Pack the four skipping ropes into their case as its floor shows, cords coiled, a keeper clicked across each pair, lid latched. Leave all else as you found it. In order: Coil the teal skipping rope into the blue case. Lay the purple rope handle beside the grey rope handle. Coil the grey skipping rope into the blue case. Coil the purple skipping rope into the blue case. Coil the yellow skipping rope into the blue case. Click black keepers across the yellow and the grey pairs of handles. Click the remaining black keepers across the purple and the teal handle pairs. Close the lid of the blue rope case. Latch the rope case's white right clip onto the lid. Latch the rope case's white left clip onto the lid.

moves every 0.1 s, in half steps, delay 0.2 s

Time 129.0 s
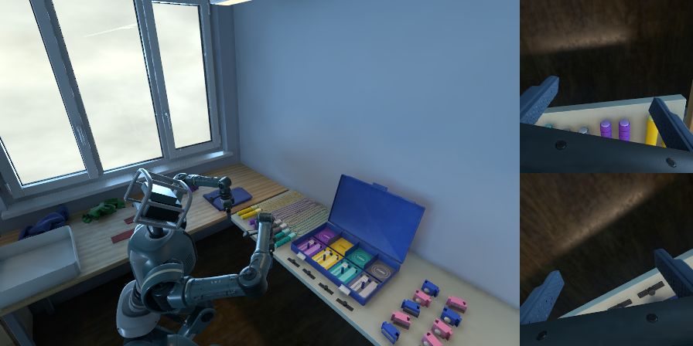C526 R504730480499600500470500596110e492684407 L450730567501600501470500595110e382688597

hold
R500498500 L500498500
R500490500e500490500 L500490500e500490500
R500480500e500480500 L500480500e500480500
R500470500e500470500 L500472500e500470500
R500464500e500464500 L500464500e500464500
R500456500e500458500 L500456500e500458500
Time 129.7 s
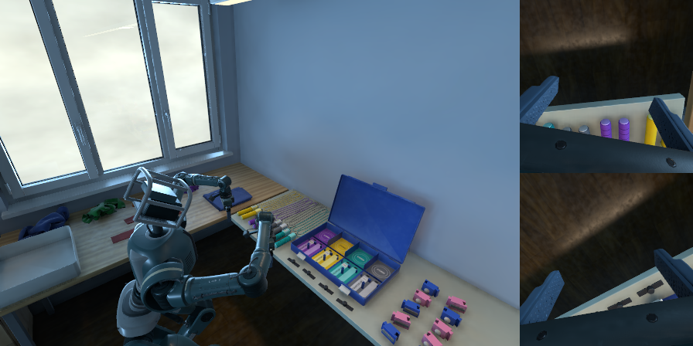C526 R504727480499600500470500596110e492680407 L450727567501600501470500595110e382684597

R500448500e500454500 L500448500e500456500
R500450500e500452500 L500450500e500454500
R500454500e500454500 L500454500e500454500
R500454500e500454500 L500454500e500454500
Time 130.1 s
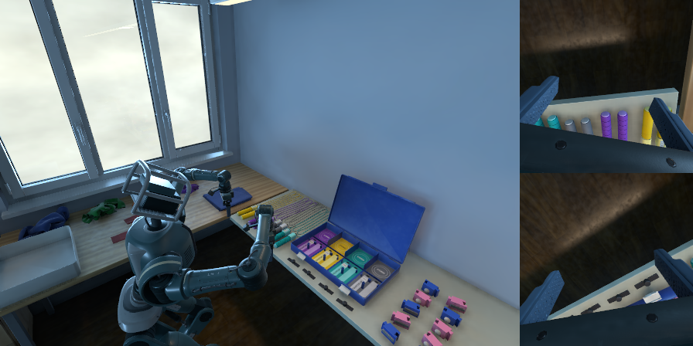C526 R504715480499600500470500595110e492671407 L450716567501600501470500595110e382674597

R500456500e500456500 L500456500e500456500
R500458500e500458500 L500458500e500456500
R500458500e500456500 L500456500e500456500
R500456500e500456500 L500456500e500456500
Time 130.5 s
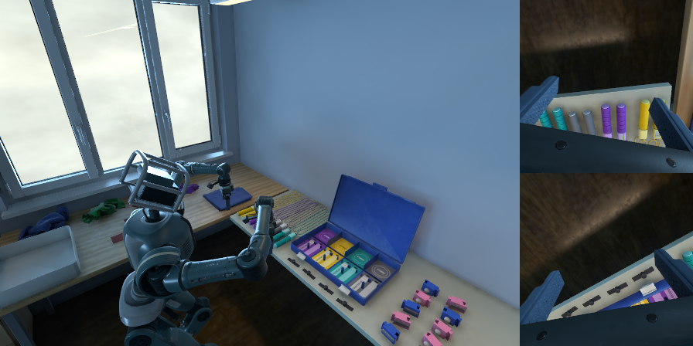C526 R504706480499600500470500595110e492661407 L450706567500600501470500595110e382664597

R500456500e500456500 L500456500e500456500
R500458500e500458500 L500458500e500456500
R500460500e500458500 L500458500e500458500
R500458500e500458500 L500458500e500458500
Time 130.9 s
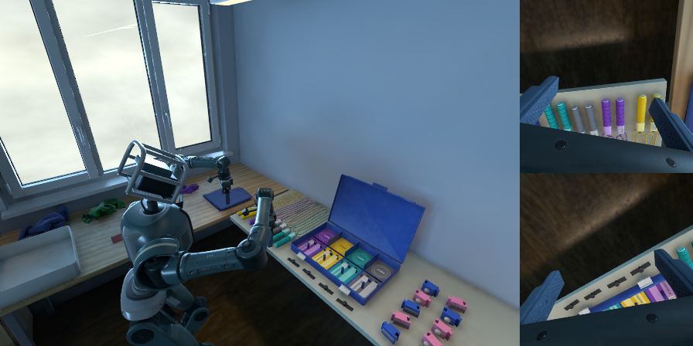C526 R504697480499600500470500595110e492651407 L450697567501600501470500595110e382655597

R500456500e500456500 L500456500e500458500
R500456500e500458500 L500458500e500458500
R500458500e500458500 L500460500e500458500
R500462500e500460500 L500460500e500458500
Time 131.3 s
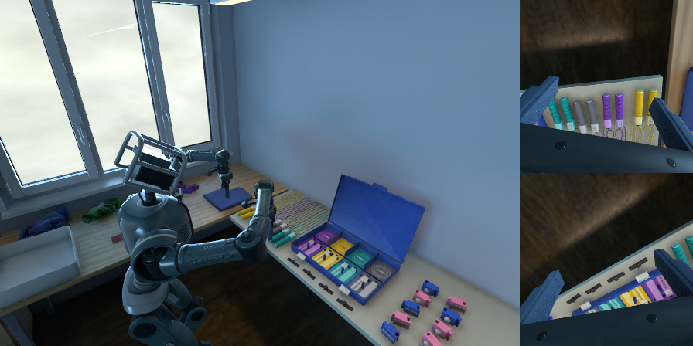C526 R504688480499600500470500596110e492642407 L450688567501600501470500595110e382645597

R500460500e500458500 L500458500e500458500
R500458500e500458500 L500458500e500458500
R500458500e500458500 L500458500e500458500
R500458500e500458500 L500460500e500458500
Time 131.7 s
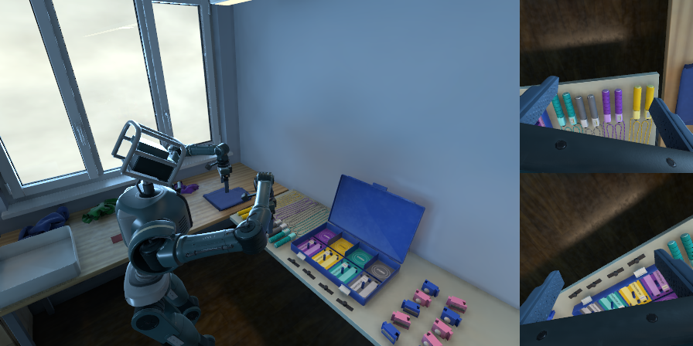C526 R504679480499600500470500595110e492633407 L450679567501600501470500595110e382636597

R500462500e500460500 L500462500e500460500
R500468500e500464498 L500468500e500462500
R500476500e502470498 L500476500e498468500
R500486500e502482498 L500484500e500480500
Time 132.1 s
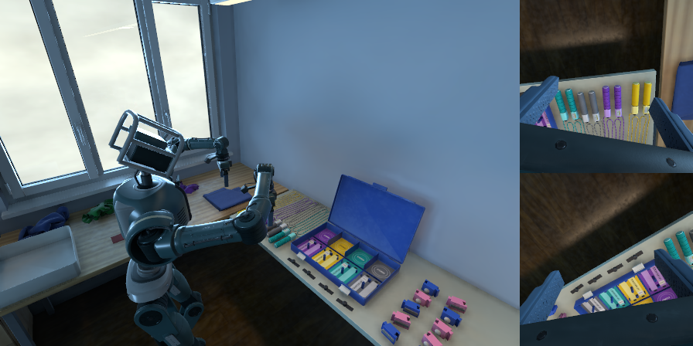C526 R504669480499600500470500595110e492624407 L450670567500600501470500595110e382628597

R500494500
hold
hold
R500498500
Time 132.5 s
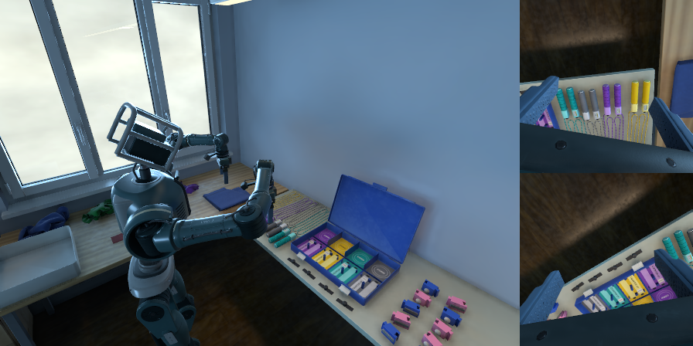C526 R504668480499600500470500596110e492622407 L450668567500600501470500595110e382625597

hold
L500506498500500500496
L498522490
L495544481500500500491
L493572469
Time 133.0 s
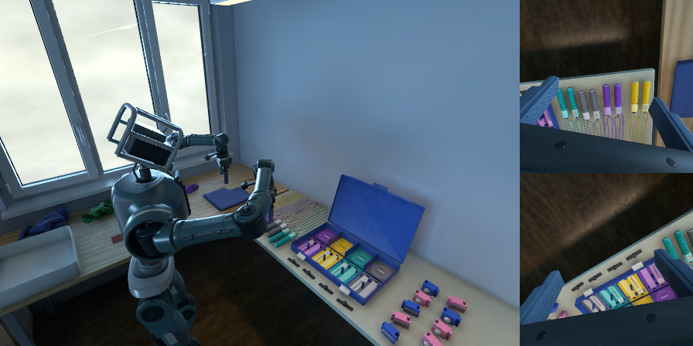C526 R504668480499600500470500595110e492622407 L450670566500600501470500595106e382626597

L492594459500500500490
L489606455
L489608453500500500489e528512500
L489610453
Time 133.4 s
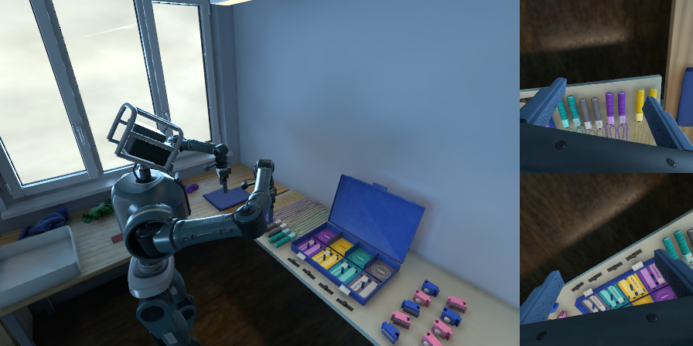C526 R504668480499600500470500596110e492622407 L449686559500600501470499595087e384630598

L491608453500500500489
L489608453
L489608453498500498489
L489606455e563536486
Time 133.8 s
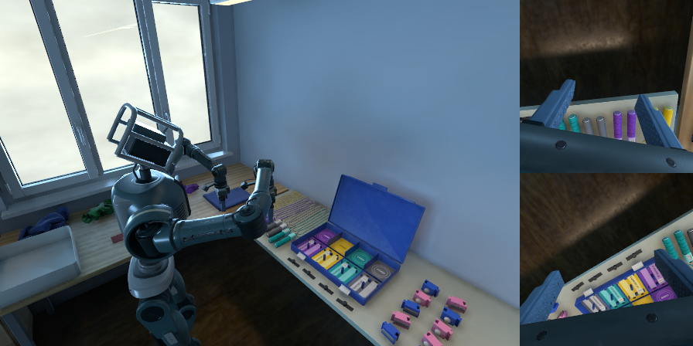C526 R504668480499600500470500596110e492622407 L446710549500600501470499595068e395634597

Re500498502 L489606455500500500490e566548482
L489602457e552570480
L490594461500500500496e543570477
L493570471
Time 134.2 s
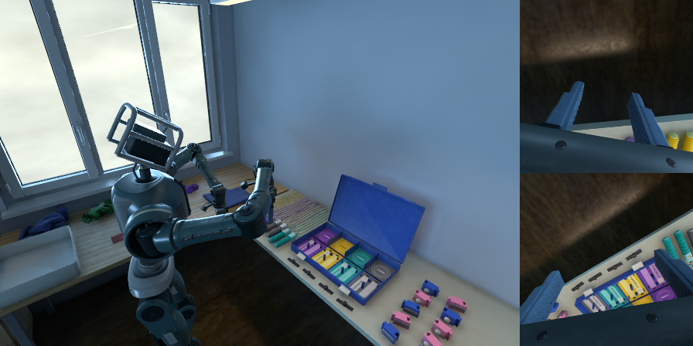C526 R504668480499600500470500596110e492622407 L444733539500600500470500595049e408646593

L497542482
L499520492
hold
hold
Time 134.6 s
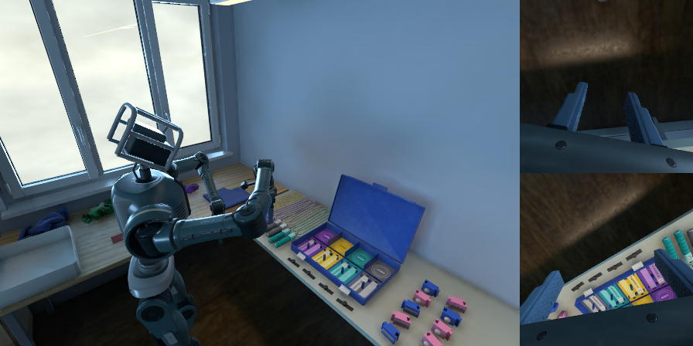C526 R504668480499600500470500595110e492622407 L443747533500600500470500595045e414653590

L500498500
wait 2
R496502503502502502500
R489508510505504505500
R481516519508508511500
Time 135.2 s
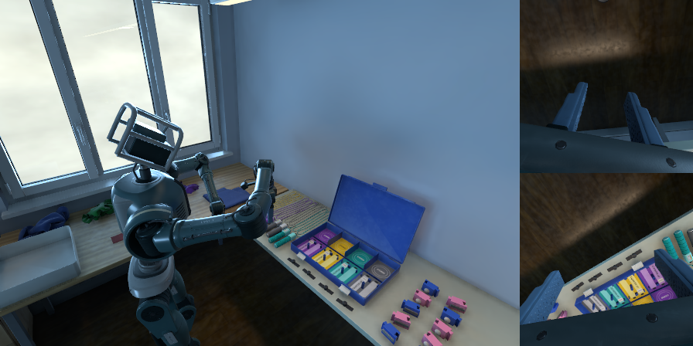C526 R504668480498600501471498596110e492622407 L443747533500600500470500595045e413653590

R472524529511514517500e503512506
R461528534512520524500e503514506
R450530542515526530500e505524505
R443530551518532536500e505528505
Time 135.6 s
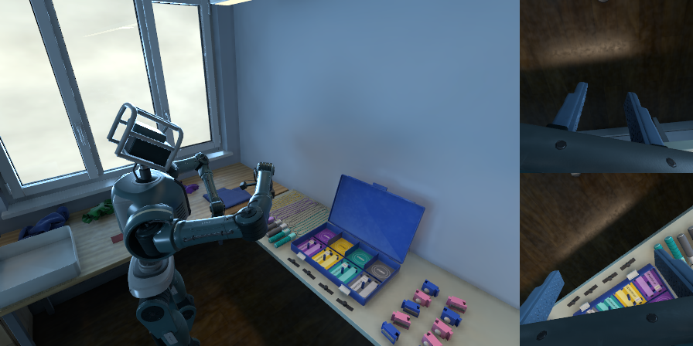C526 R496673487484598510484487598110e493625408 L443747533500600500470500595045e413653590

R434528557517538544500e505532505
R427526562514544552500e505540505
R424520568511552561500e503540510
R424512572508558568500e503546506
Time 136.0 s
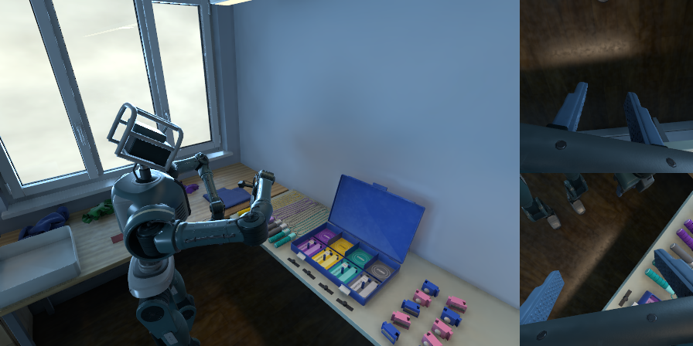C526 R481679500458586530521478595110e494632409 L443747533500600500470500595045e413653590

R431500575504564576500e503550504
R439494576495568586500e499554508
R453494576488570595500e497560509
R467492578481576602500e495562507
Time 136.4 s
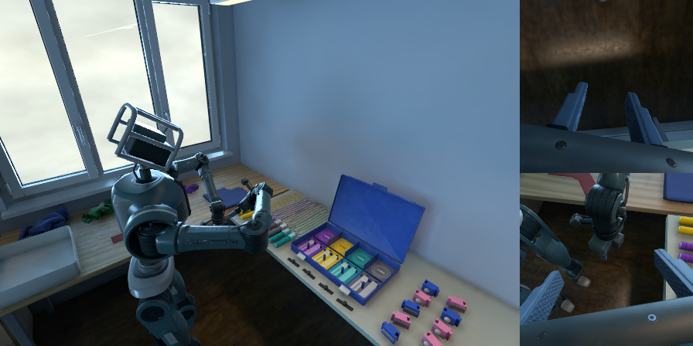C526 R469680514438559552565500576110e494642411 L443747533500600500470500595045e413653590

R487502575472576609500e493562505
R507508570465574617500e490556503
R524526561460574620500
R534546551456572622500
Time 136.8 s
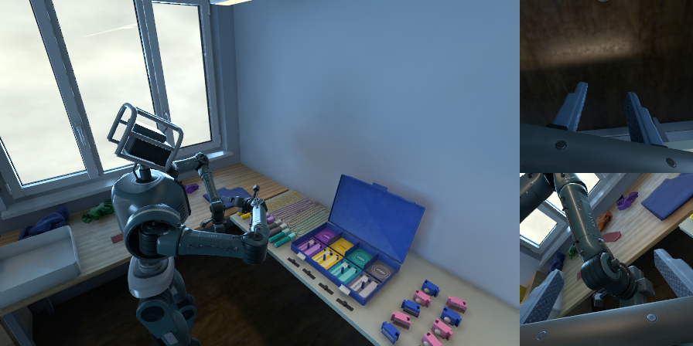C526 R465680530444522580566570527110e493655413 L443747533500600500470500595045e413653590

R541564540454570622500
R542582526452570621500
R536594513451570617500
R528602498452568611500
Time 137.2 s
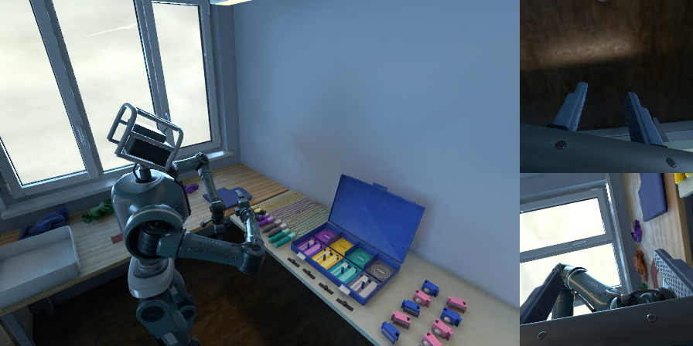C526 R474695539481518596472593477110e490666414 L443747533500600500470500595045e413653590

R520604485453568604500e487530506
R510602472456568598500e491520505
R500598462457568590500e491516507
R492594451458566581500e493514507
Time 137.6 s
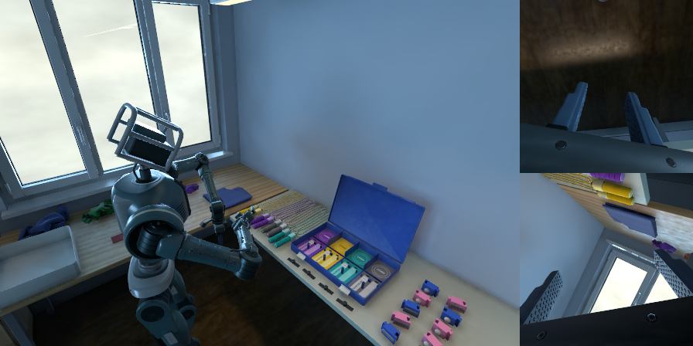C526 R477715536503542591412544483110e487673415 L443747533500600500470500595045e413653590

R481586442459566573500e495510507
R474578435457564565500e495508509
R471568432458562557500e495506509
R466560426459560549500e497506509
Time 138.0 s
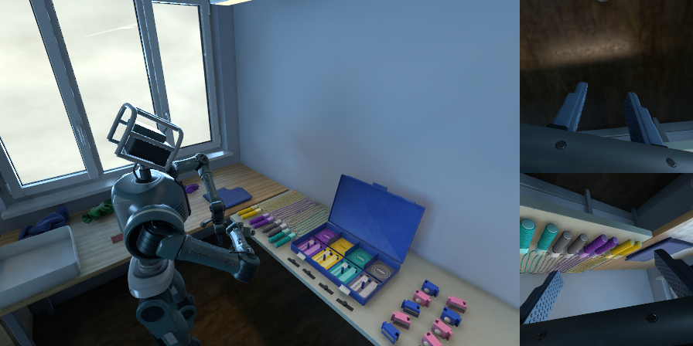C526 R473736522511576564406486532110e485676416 L443747533500600500470500595045e413653590

R464550427460556541500e497506509
R462542427461554534500e495506509
R463532429464550528500e495506507
R465524432467542521500e497504507
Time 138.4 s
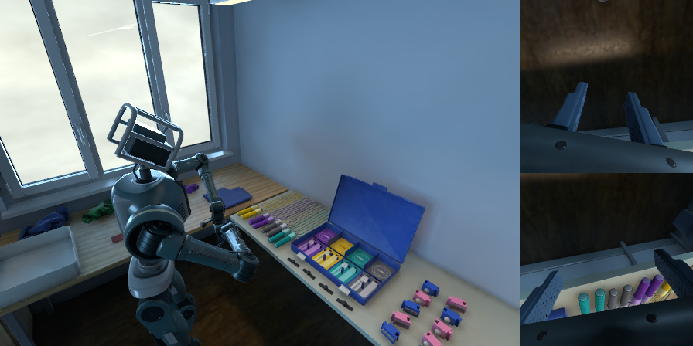C526 R466745508508592538430477568110e484677418 L443747533500600500470500595045e413653590

R468518438468536517500e497504507
R473512445472532512500e497504507
R477508453475528510500e497504505
R480504461479522507500e499502504
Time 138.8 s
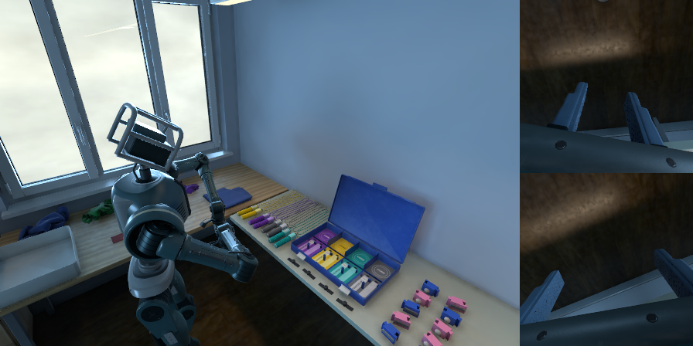C526 R458749493502599512458490590110e484678418 L443747533500600500470500595045e413653590

R483502468484516504500e499502504
R490502477488512502500
R494502487492508501500
R497500496
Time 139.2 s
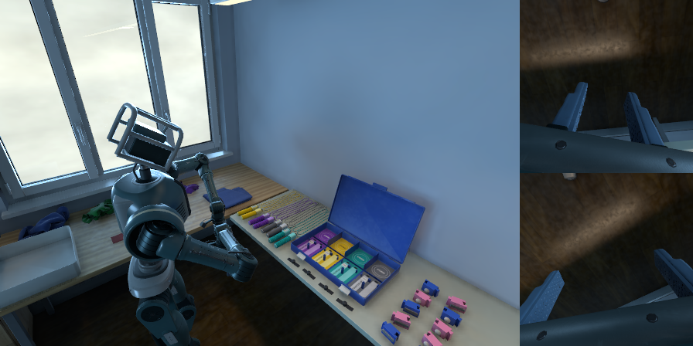C526 R455750487500600501469499595110e483679419 L443747533500600500470500595045e413653590

hold
hold
hold
B505500503
B513500507
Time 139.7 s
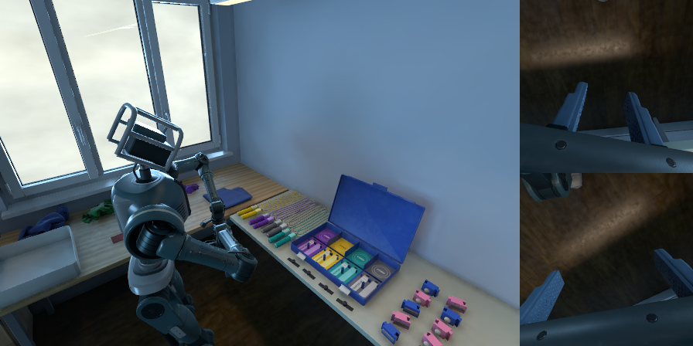C526 R455750486500600500470500595110e483679419 L443747533500600500470500595045e413653590

B524500513
B534499518
B543499524
B551500528
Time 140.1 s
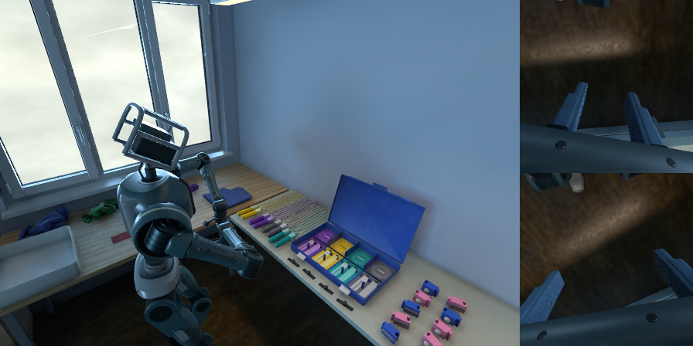C526 R465750493500600500466500594110e493679425 L451747539500600500466500594045e418653594

B558501532
B562501534
B566500536
B568500537
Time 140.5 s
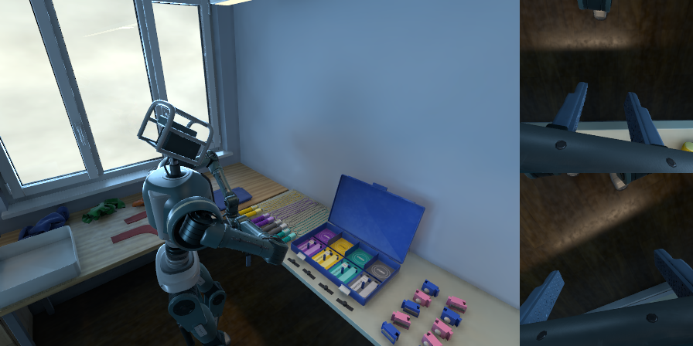C526 R483750506500600500458500591110e519679443 L465747551500600500458500591045e428653604

B568500537
B566501536
B563501535
B559501533
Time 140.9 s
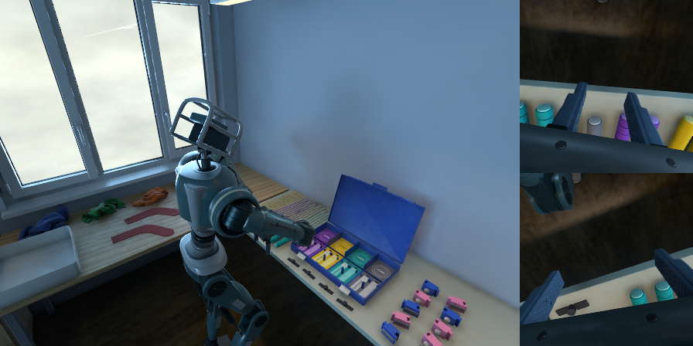C526 R508750529500600500447500585110e548679468 L484747571500600500447500585045e440653617

B553500530
B547500526
B538500521
B529500516
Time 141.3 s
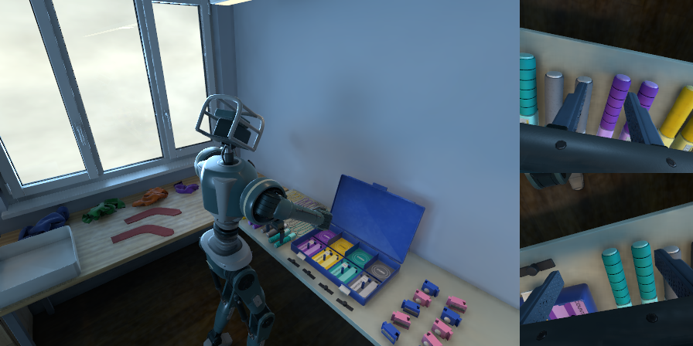C526 R521750545500600500440500580110e570679490 L495747585500600500440500580045e448653629

B519499510
B508499504
hold
hold
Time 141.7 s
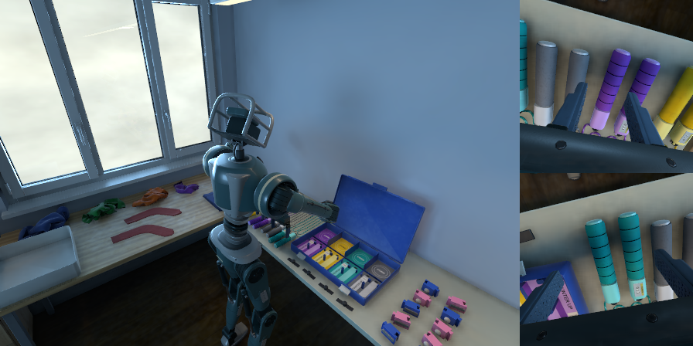C526 R527750552500600500438500578110e577679499 L499747591500600500438500578045e451653634

hold
hold
R502510500500500500487
R504520497500500500473
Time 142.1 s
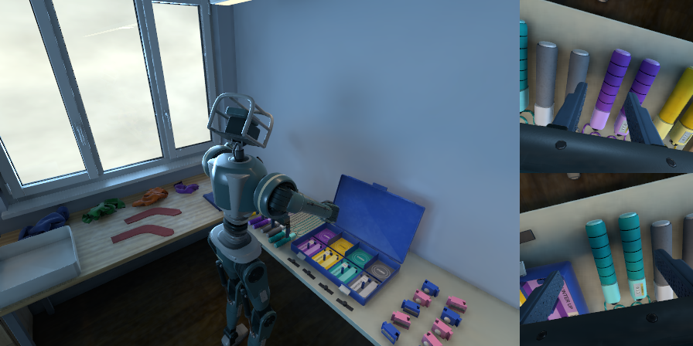C526 R527750552500600500438500578110e577679499 L499747591500600500438500578045e451653634

R504526497
R506526497500502500472
R506524497
R506524497500502500476
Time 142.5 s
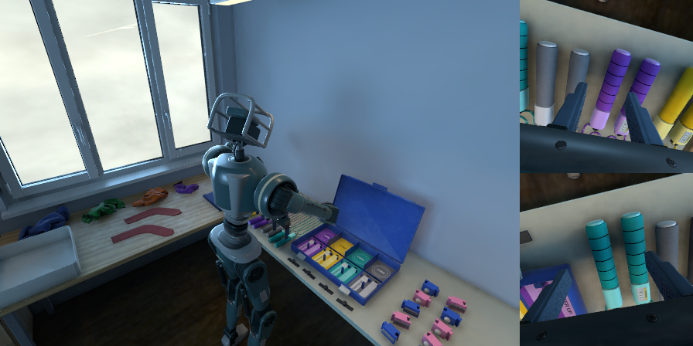C526 R528755551500600500438500579080e576681498 L499747591500600500438500578045e451653634

R506526497
R506526497502500500484
R504526499
R502528500500502500500
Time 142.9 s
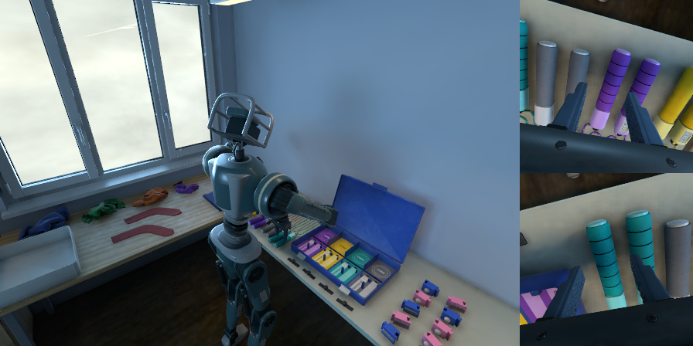C526 R529760551500600500439500579047e575683496 L499747591500600500438500578045e451653634

R500532500
R500536500
R500538500e490510503
R500532500500500500460
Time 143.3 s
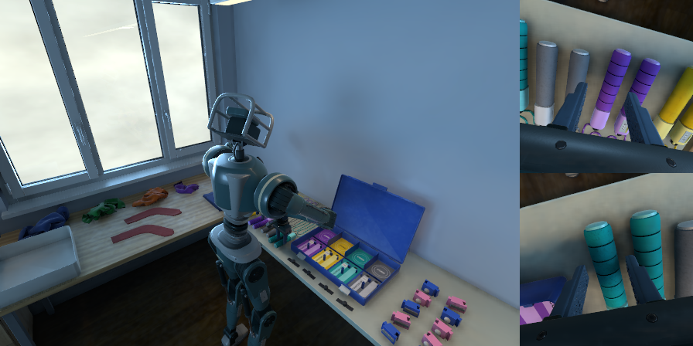C526 R529767550500600500440500580046e573686496 L499747591500600500438500578045e451653634

R500518500500500500460
R500506500500500500460
R500500500500500500467
hold
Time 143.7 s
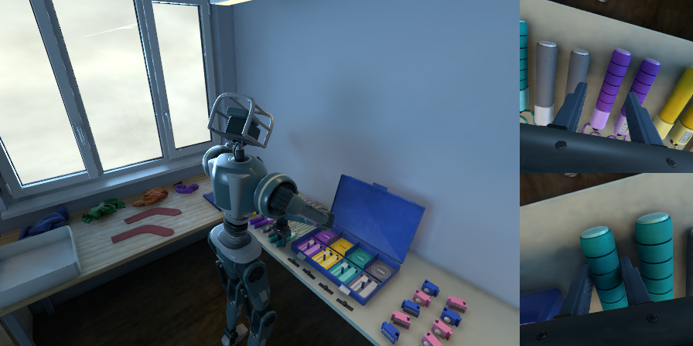C526 R529771550500600500440500580031e572687497 L499747591500600500438500578045e451653634

hold
hold
hold
hold
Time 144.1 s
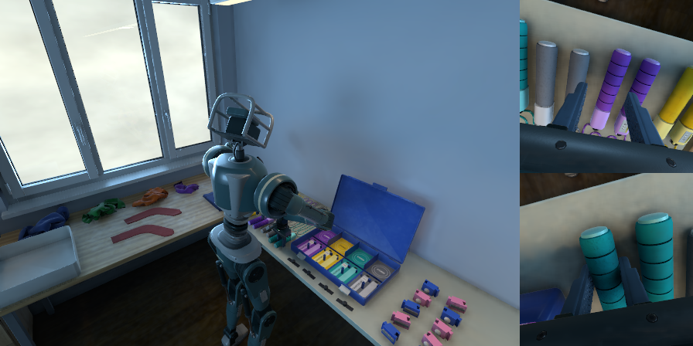C526 R529772550500600500440500580030e572687497 L499747591500600500438500578045e451653634

R500498500
R500492500
R502474500
R504454499500498500500
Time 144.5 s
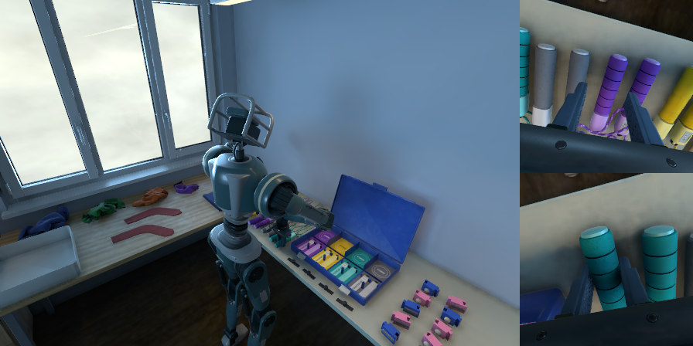C526 R529771550500600500440500580030e572687497 L499747591500600500438500578045e451653634

R526436500502490500500
R552424498504482497500 L502500498
R581422498503474495500e554432471 L510504486
R597426497503468495500e553426465 L522508470
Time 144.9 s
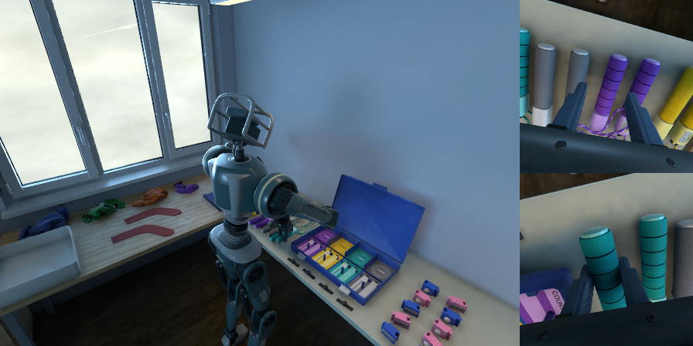C526 R535758550501600502434499575030e579680494 L499747591500600500438500578045e451653634

R603428496503466495500e548428456 L535512452
R594434496503468495500e538436456 L547516436500502500500
R575448499503476495500 L554518427
R550466498504484497500 L557520424
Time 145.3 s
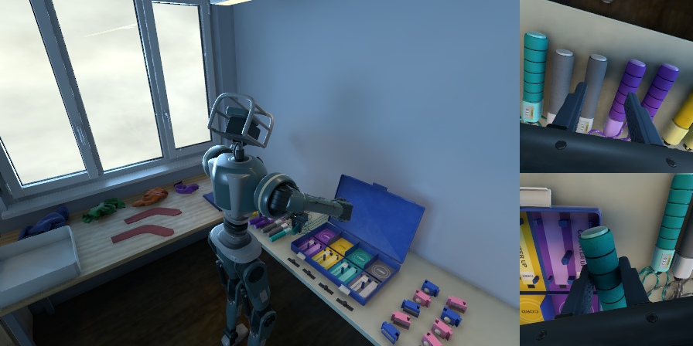C526 R558741550503600506417500555030e589665485 L508750579500600500438500579045e463658631

R524484498502492498500 L554520427
L550518432e572530455
L538512448
R498502500500500500500 L525508466
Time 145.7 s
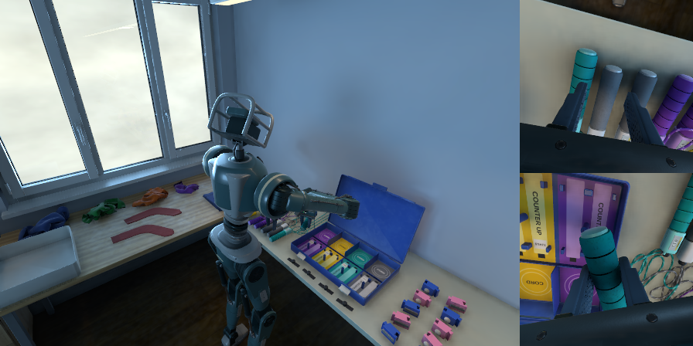C526 R562738549504600507414500551030e591661481 L518754565500600500438500579045e480666622

L511504482
R500500502
L500500500500502500500
hold
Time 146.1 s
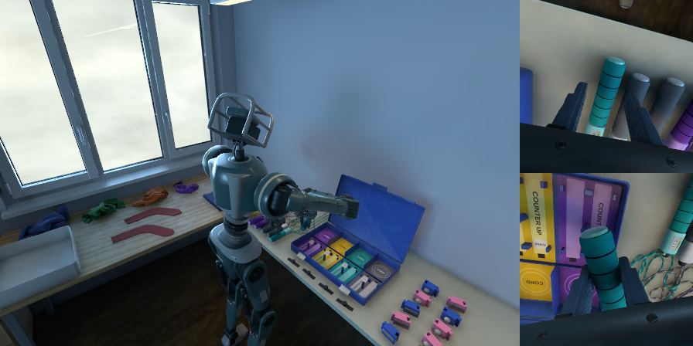C526 R562738550504600507414500551030e591661482 L521755560500600500438500579045e485668618

hold
hold
hold
hold
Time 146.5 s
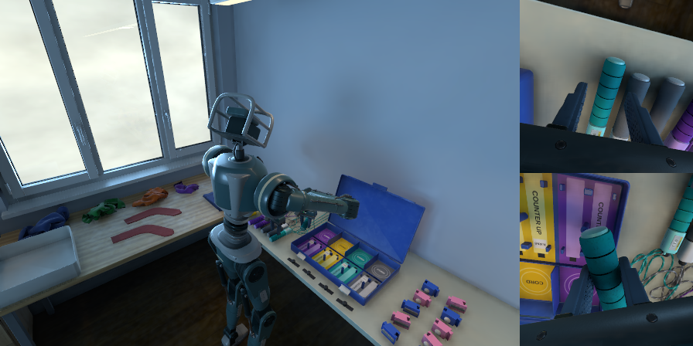C526 R562738550504600507414500551030e591661482 L521755560500600500439500579045e485668618

hold
L497504523500500498497
L495510545500500498492
L491516562
L492520564500502500500
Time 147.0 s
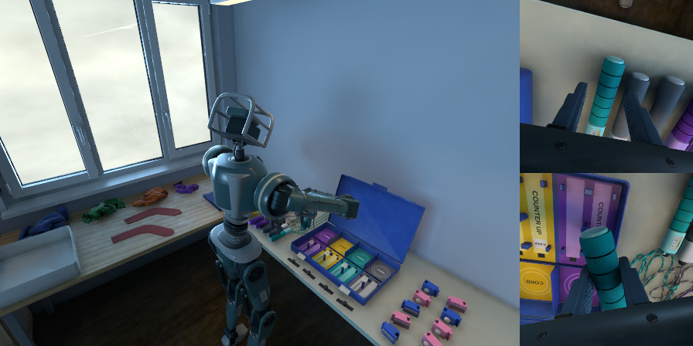C526 R562738550504600507414500551030e591661482 L521755564500600500439500579041e481668621

L493528546
L497536523e496508499
L497540509
R502500498 L500538502
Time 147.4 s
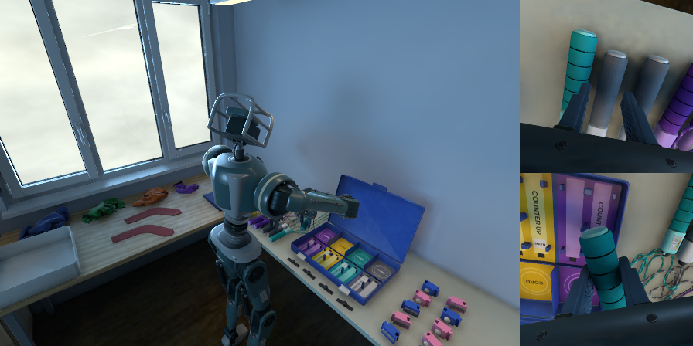C526 R562738550504600507414500551030e591661482 L519762575500600500440501580037e476668623

R511500490 L500538500
R524500482 L500532500500500500462
R533500477 L500518500
R535500476 L500506500
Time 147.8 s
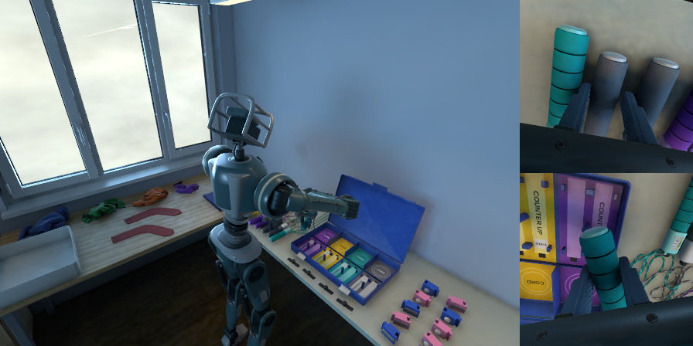C526 R564738548504600507414500551030e592660479 L519769575500600500440500580037e477672621

R536500474
R536500474
R533498477 L500502500
R528498482 L500496500
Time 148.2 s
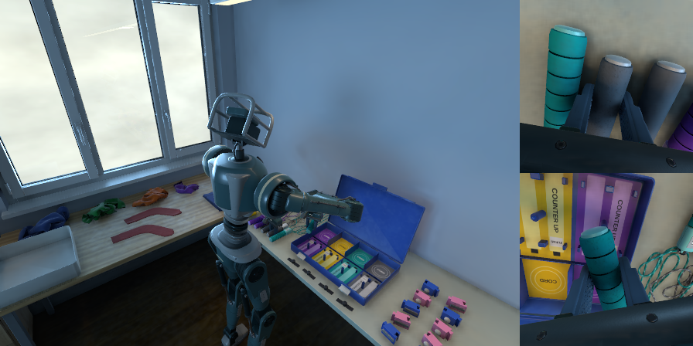C526 R572738542504600507414500551030e593659471 L519770575500600500440501580030e477672621

R517500491 L500478500
R506500497 L502454500
L508436489e512466510
Re503492504 L518434473
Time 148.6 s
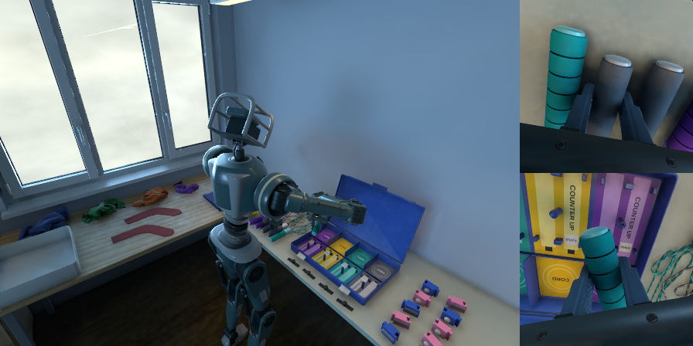C526 R576738540504600507414500551030e593658468 L519767575500600500440501580030e476670622

L533458448
L546486428
L551502421
L548508428e558522445
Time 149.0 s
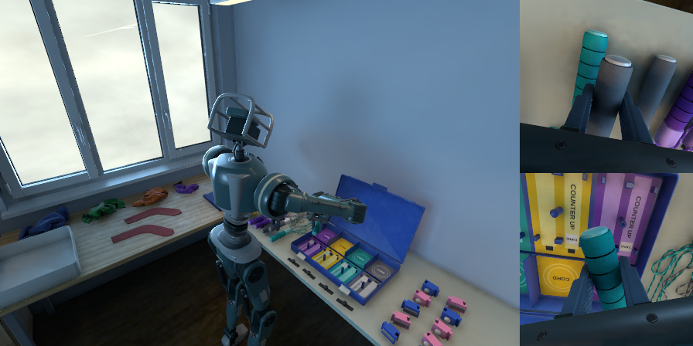C526 R576738540504600507414500551030e593657469 L524756567500600500440500580030e485668619

L529522451e540520455
L514534476500498498500
L505542491
L502544500
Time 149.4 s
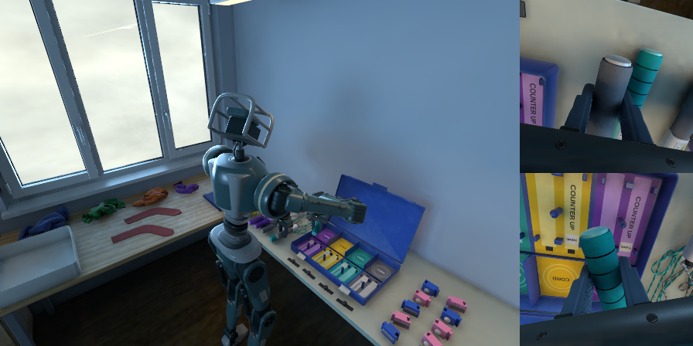C526 R576738540504600507414500551030e593657469 L533759554500600500440500580030e493673609

L500542500
L500536500500500500516
L500520502
hold
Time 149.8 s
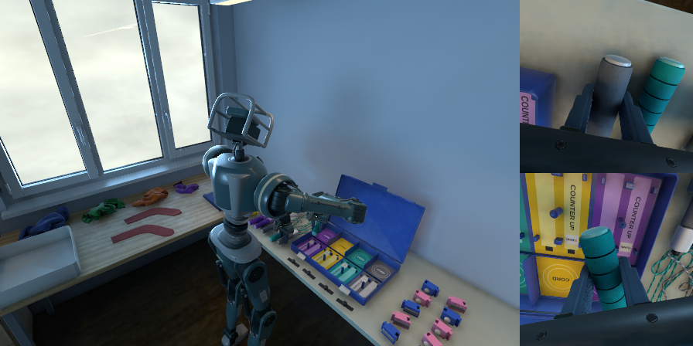C526 R576738540504600507414500551030e593657469 L533769554500600500439501579031e493678606

hold
L500500500
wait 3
L500496500
L500482500
